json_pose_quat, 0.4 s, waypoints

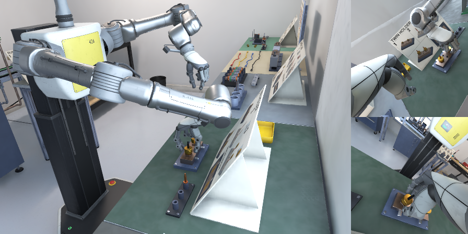R 617 -103 65, 0 -1 -100, -99 12 0, 38, tips 14 24 134, 26 78 135, 7 78 135, -11 43 71. L 565 156 212, 0 0 -100, -94 34 0, 11, tips 15 -31 134, 16 -69 135, 7 -47 81, -10 -44 72. Base. Camera 926 -837 589, -39 81 -44, 91 40 -7
{"right": {"position": [0.617, -0.103, 0.065], "rotation": [0.002, 0.663, -0.749, 0.005], "gripper": 0.038, "thumb": [0.014, 0.024, 0.134], "index": [0.026, 0.078, 0.135], "middle": [0.007, 0.078, 0.135], "ring": [-0.011, 0.043, 0.071]}, "left": {"position": [0.565, 0.156, 0.212], "rotation": [0.001, -0.573, 0.820, 0.001], "gripper": 0.011, "thumb": [0.015, -0.031, 0.134], "index": [0.016, -0.069, 0.135], "middle": [0.007, -0.047, 0.081], "ring": [-0.010, -0.044, 0.072]}, "base": [0.000, 0.000, 0.000]}

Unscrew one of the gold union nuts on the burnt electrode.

{"right": {"position": [0.617, -0.106, 0.065], "rotation": [-0.001, 0.236, -0.972, 0.003], "thumb": [0.014, 0.024, 0.133], "index": [0.026, 0.078, 0.136], "ring": [-0.011, 0.044, 0.071]}, "left": {"rotation": [0.002, -0.573, 0.820, 0.002], "gripper": 0.010, "thumb": [0.015, -0.032, 0.134], "middle": [0.007, -0.047, 0.080]}}
